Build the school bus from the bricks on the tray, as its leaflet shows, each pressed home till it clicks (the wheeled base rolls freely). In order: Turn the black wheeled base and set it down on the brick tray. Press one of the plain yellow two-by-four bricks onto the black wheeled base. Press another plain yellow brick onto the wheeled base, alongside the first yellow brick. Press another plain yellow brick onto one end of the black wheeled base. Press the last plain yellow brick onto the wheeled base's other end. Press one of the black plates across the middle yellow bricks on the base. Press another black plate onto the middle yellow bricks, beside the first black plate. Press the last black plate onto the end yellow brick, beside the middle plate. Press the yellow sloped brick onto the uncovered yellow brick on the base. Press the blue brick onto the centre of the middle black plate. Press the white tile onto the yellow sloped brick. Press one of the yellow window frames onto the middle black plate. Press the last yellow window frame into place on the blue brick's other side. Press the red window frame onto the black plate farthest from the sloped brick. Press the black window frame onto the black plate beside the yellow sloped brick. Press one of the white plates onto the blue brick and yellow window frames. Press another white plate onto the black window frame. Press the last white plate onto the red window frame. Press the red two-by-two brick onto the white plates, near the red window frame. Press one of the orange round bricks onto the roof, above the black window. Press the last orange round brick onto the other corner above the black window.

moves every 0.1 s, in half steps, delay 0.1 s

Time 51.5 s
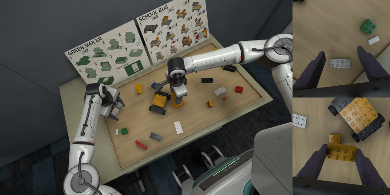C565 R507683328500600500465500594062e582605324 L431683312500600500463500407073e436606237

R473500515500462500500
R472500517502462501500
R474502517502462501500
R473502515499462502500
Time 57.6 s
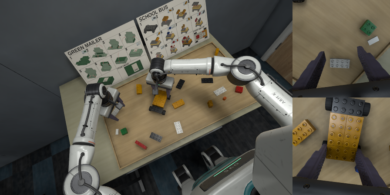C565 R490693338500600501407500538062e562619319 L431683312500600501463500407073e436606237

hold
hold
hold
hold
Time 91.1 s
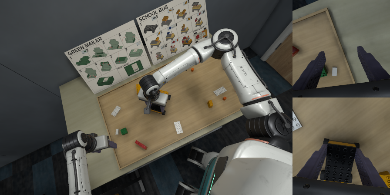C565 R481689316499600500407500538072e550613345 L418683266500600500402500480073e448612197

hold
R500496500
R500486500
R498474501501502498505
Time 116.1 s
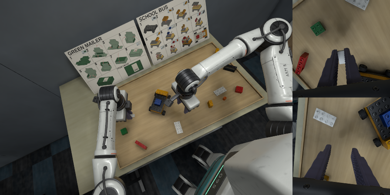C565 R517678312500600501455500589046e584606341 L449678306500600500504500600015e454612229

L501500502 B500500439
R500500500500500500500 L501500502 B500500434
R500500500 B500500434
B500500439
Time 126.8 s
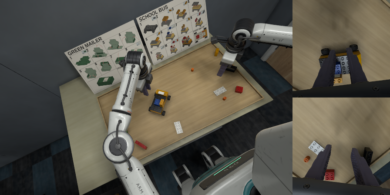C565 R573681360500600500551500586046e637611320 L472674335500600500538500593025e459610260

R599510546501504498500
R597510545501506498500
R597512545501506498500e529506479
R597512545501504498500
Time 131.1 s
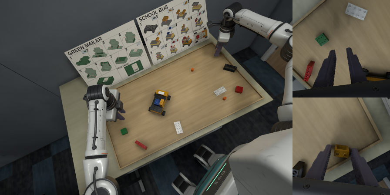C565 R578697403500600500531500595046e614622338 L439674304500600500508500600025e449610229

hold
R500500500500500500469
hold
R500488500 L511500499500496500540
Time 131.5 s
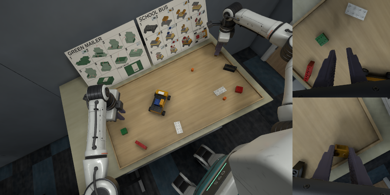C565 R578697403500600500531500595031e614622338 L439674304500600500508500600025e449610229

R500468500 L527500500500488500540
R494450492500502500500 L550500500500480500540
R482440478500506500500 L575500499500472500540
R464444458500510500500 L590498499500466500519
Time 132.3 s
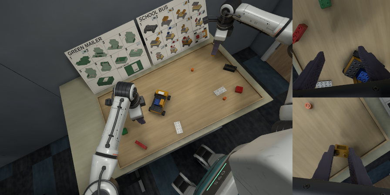C565 R567681390500600501541499591031e618618336 L465674304499600500472499596078e451606230

R435480424499518502500 L590500499498464499500
R433478424499518502500e487482502 L577500500498470499500
R433478424498518501500e477480506 L554500499501478498500
R433478424498516499500e471482508 L530500498501488498500
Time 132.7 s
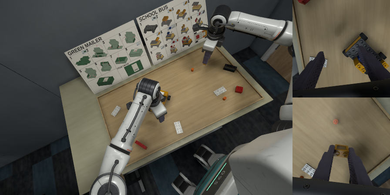C565 R552676374500600501553499585031e617615336 L485674304499600500449500586078e457603234

R435480424498516499500e467478507 L513500500
R434478426499518502500 L502500501500498500500
R434478426498518501500
R445482438498516499500
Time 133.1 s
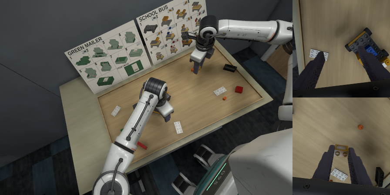C565 R537671357500600501564499577031e610611337 L489674304500600500443500582078e458603235

R463488456500510500500
R478494475499506502500
R490498491
hold
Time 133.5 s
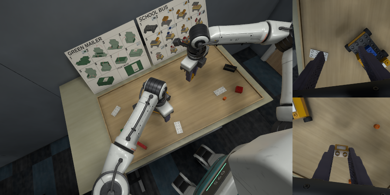C565 R528668346500600501570500571031e603607338 L488674304500600500443500582078e458603235

R500500500
hold
B500500504
B500500516
L500500500 B500500532
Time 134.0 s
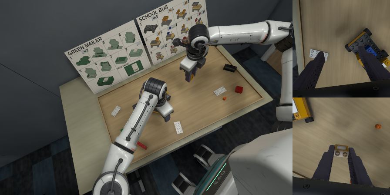C565 R528668346500600500570500571031e602607339 L488674303500600500443500582078e458603234

R498500499 L498500499 B500500547
R496500499 B500500558
L499500498 B500500564
B500500566
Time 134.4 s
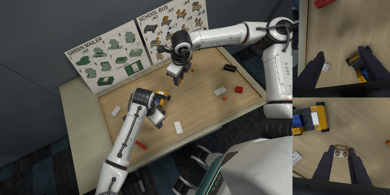C565 R510668341500600500560500580031e584607344 L476674293500600500432500574078e456603221

B500500564
B500500556
B500500544
B500500530
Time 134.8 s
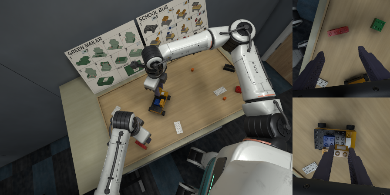C565 R485668329500600500544500590031e558607347 L462674276500600500419500559078e456603201

R501500502 L501500502 B500500514
R503500503
L501500502
hold
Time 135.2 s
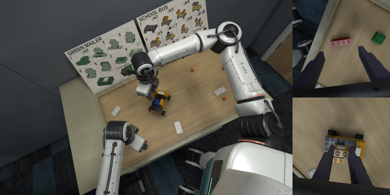C565 R479668326500600500538500592031e551607347 L459674271500600500416500555078e457603196

hold
R495510496
R489522495
R492532498499498498500
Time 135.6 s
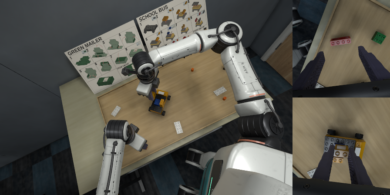C565 R479669325500600500539500592031e551608347 L459674271500600500416500555078e457603196

R498536499
R500536500
R500534500
R500526500
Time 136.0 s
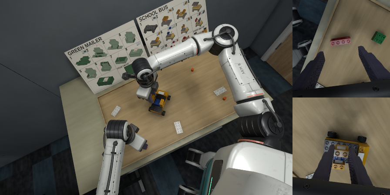C565 R478676325501600499538500593031e549610347 L459674271500600500416500555078e457603196

R502520499
R502514499
R500512500
R500512500
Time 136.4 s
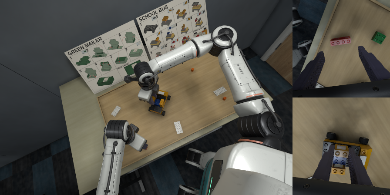C565 R478681325501600499538500593031e549612347 L459674271500600500416500555078e457603196

R500514500
R501514502
hold
hold
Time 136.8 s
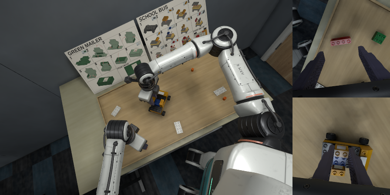C565 R478682325501600500538500593031e549612347 L459674271500600500416500555078e457603196

hold
R500506500500500500510 L498516499
R500500500 L497532497
L497548495500498500500
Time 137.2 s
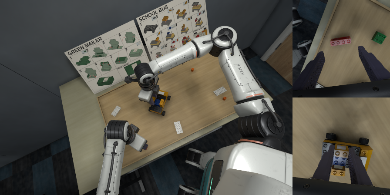C565 R478682325500600500538500593031e549612348 L459675271500600500416500555078e457604196

L499556498
L499560498
L498560499e495524503
L500556500e498522508
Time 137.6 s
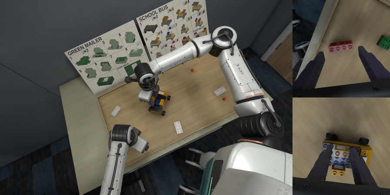C565 R478682325501600500538500593041e550612348 L458687270500600500416500554078e455610196

R500496500 L502548501500500500491e497524503
R500476500 L500534500e498518501
R499456502501502502537 L500518500500500500460e499508502
R500458515501514502500 L500508500500500500460
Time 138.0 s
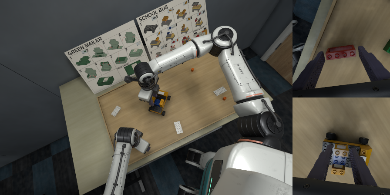C565 R478680325501600500538500593041e550612347 L458697270500600500416500554074e454614197

R502472528500524500500 L500504500500500500490
R502488536498530499500 L500504500500500500490
R503496540500534500500 L500504500500500500490
R504500543501536498500
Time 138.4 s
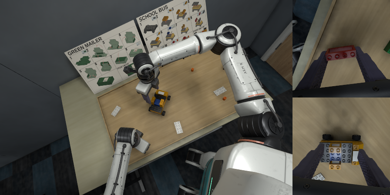C565 R479673330499600500552501585078e552610348 L458698270500600500416500554063e454615197

R502500542501536498500
R503500540500536500500e510496501
R503500540500536500500 L500502500
R503502540500534500500 L500484500
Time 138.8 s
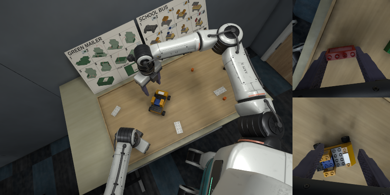C565 R479673339500600500574500568078e554610348 L458698270500600500416500554063e454615197

R503502540502534501500 L500460500
R505500541502536501500 L500436500
R503500540500536500500 L501424498
R503502540500534500500 L500414500e510456495
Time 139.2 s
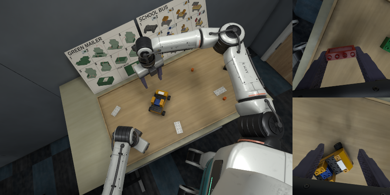C565 R480673348500600500589500545078e555611348 L458690270500600500416500554063e455611196

R503502538500532500500 L500414500e514454496
R504500530502524501500 L500432500e511466497
R501500519502516499500 L502456501
R500500508500508500500 L500480500
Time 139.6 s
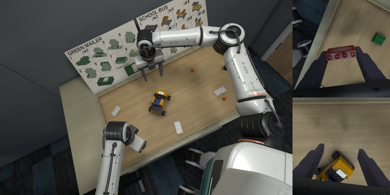C565 R481674356500600500597500523078e555611348 L458672270500600500416500554063e457602195

R499500502500502500500 L500496500
L500500500
hold
B500500499
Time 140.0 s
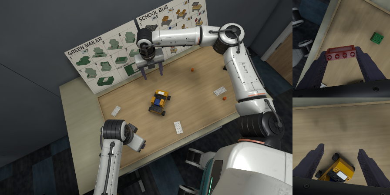C565 R481674358500600500598500519078e555611348 L458669270500600500416500554063e457601196

B500500493
B500500483
B500500470
R504500501 L501500502 B500500458
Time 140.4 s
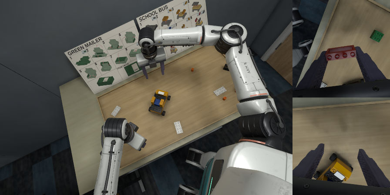C565 R484673359500600500599500517078e558611348 L460670273500600500417500556063e457601198

B500500448
B500500440
R502500501 L502500501 B500500434
B500500429
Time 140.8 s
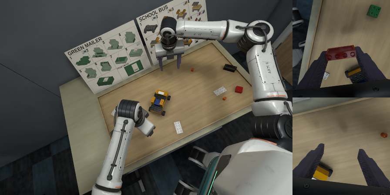C565 R508673369500600500600500501078e580611346 L470670287500600500427500568063e456601214

B500500426
B500500426
B500500428
R500500500 B500500431
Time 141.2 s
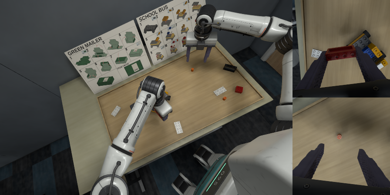C565 R545673375500600500598500479078e610611337 L490670304499600500444500583063e459601236

B500500437
B500500446
B500500456
R498500499 L498500499501500498500 B500500466
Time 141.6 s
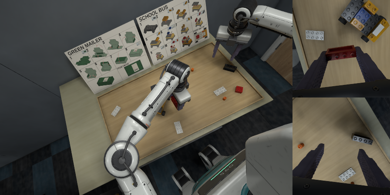C565 R577673374500600500592500460078e633611324 L509670316499600500461500592063e465601255

B500500478
R498500501 B500500490
R496500501 L498500499
hold
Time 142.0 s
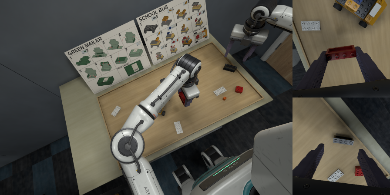C565 R589673372500600500588500453078e641611318 L517669319500600500468500595063e468601261

hold
hold
L490500499500492500500
L476500497500484500500
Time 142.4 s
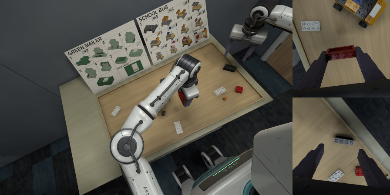C565 R588673373500600500589500454078e640611319 L516669319500600500468500595063e468601261

L462500495500476500500
L452500494500468500500
L448502493500464500500
L448502493498464499500
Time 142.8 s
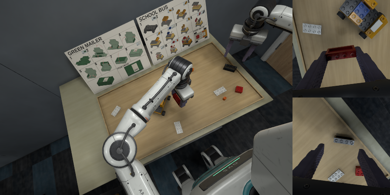C565 R588673373500600500589500454078e640611319 L508670318500600500452500588063e462601258

L448500493498464499500e473492479
L448500493499464502500
L447500495499464502500
L447500495500464500500
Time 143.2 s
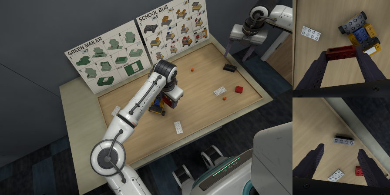C565 R588674373500600500589500454078e640611319 L497670316500600500429500571063e456600253

L450502494500466500500
L454502495500468500500
L461500497499474502500
L470500497499480502500e489492486
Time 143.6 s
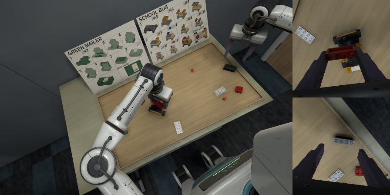C565 R588673372500600500589500454078e640611319 L486670315501600500413500549063e450600249

L480500498500486500500
L488500499500490500500
L494500498
hold
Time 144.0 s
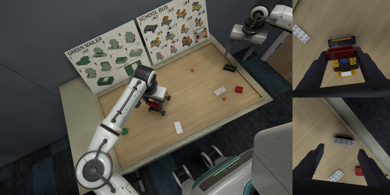C565 R588673372500600500589500454078e640611319 L481670314500600500408500538063e448599247

hold
L500520500
L498542499
L498550499
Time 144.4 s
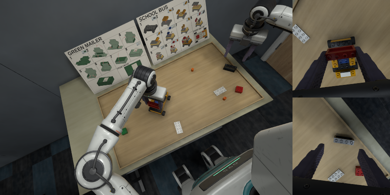C565 R588673372500600500589500454078e640611319 L480672314500600500408500538063e448600247

L501546498
L501532498
L500516500
L500510500
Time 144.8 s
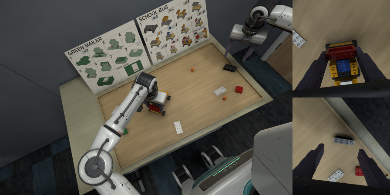C565 R588673373500600500589500454078e640611319 L480681314500600500408500538063e446605248

L500510500
hold
L500504500
hold
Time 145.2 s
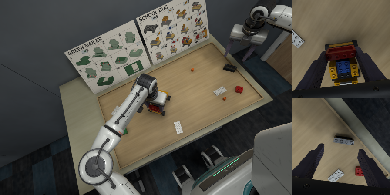C565 R588673372500600500589500454078e640611319 L480683314500600500408500538063e446605248

hold
L500516500e503500503
L500524500
L501522498
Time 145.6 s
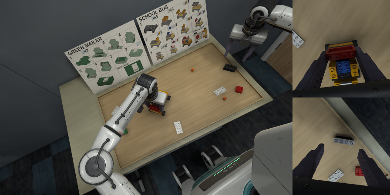C565 R588673372500600500589500454078e640611319 L480683314500600500407500538063e446605248

hold
hold
R504516501
R511532499500502500500
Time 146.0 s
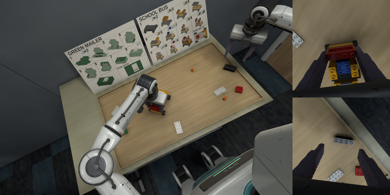C565 R588673372500600500589500454078e640611319 L480683314500600501407500538063e446605248

R511546499 L499520498
R506556500
R502562501
R499562502
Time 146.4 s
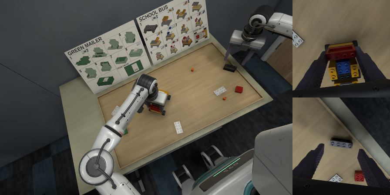C565 R590683372500600500588500453078e643615318 L480683315500600501407500538063e446605248

R499556502
R499548502500502500491 L499518496496500501510
R499534502 L499510496498500501505
R498522501500500500500 L499502498
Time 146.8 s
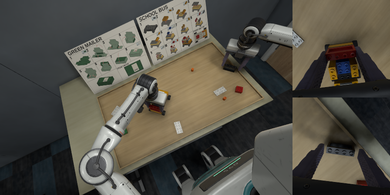C565 R590695372500600500588500452078e643619319 L480683314500600500407500538063e446605248

L499500498
R500502500
R500500500500500500460 L500498500500500500505
R500500500500500500460
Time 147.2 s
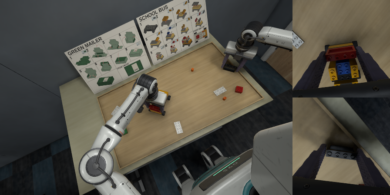C565 R590698372500600500588500452069e642619319 L480683314500600500408500538068e446605248

R500500500500500500490
R500500500500500500490
R500500500500500500490
hold
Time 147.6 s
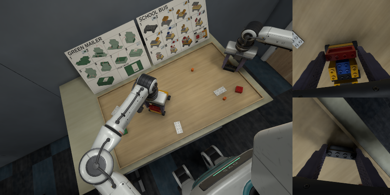C565 R590698372500600500588500452063e642619319 L480683314500600500407500538073e446605248

R500496500 L500496500
R500480500 L500472500
R497458497 L498448501500498500505
R478444489 L481452501501488498500
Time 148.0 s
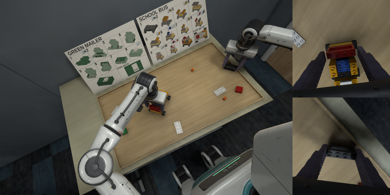C565 R590695372500600500588500452063e642619319 L480679314500600500407500538073e446604248

R453440482500498500500e479472508 L463470504501476498500
R426452474e464470515 L450488506500468500500
R410468465498498499500e452476521 L446496507500466500500e493494489
R403476461498496499500e446480522 L446500505500466500500
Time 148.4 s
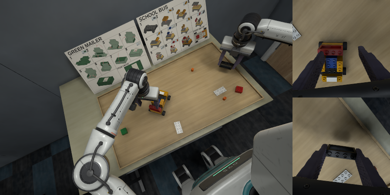C565 R578683367500600500588500453063e638614320 L472673315501600500402501519078e445602245

R401478460e439482522 L446500505499466502500
R401478462500496500500e436480519 L444504504499466502500
R401480462e433480516 L446506507500466500500
R399478462499498502500e428480512 L446512507500464500500
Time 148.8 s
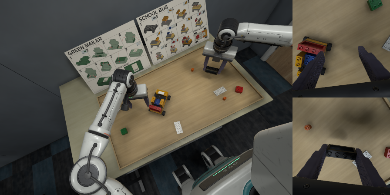C565 R556678359501600500590499456063e625609325 L459674316500600500400500493078e443601243

R401480460499496502500 L446516505500464500500
R403478463 L446518505500466500500
R401478462500498500500 L444520506502466501500
R401478462500496500500 L446522507501466502500
